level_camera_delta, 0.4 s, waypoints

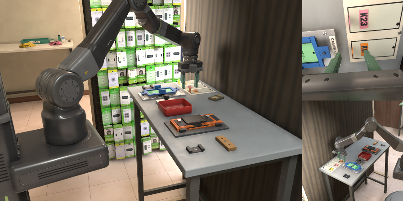R 180 401 1280, 0 100 0, 96 0 28, 55. Base. Camera 439, -1 35 94, 100 3 0

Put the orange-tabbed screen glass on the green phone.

R500514500500499500466 B500500500
